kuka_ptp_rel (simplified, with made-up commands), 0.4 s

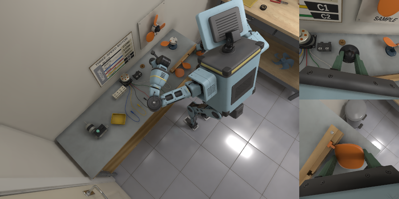R joints 127 28 -122 132 -109 74 136, 368 -144 17, 21 -14 -97, -49 -87 2, 76. L joints 88 78 -54 137 -118 76 55, 466 324 183, 65 -5 -76, -7 -100 0, 32. Torso joints 432. Base. Camera -203 843 1406, 32 -22 -92, -62 -78 -3

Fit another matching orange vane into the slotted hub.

R: PTP_REL {A1 2.97, A2 1.35, A3 2.89, A4 0.24, A5 6.22, A6 1.22, A7 -3.91}
R: GRIP(70.6)
L: PTP_REL {A1 -0.02, A2 0.05, A3 -0.01, A4 0.00, A5 0.01, A6 -0.05, A7 -0.01}
L: GRIP(0.0)
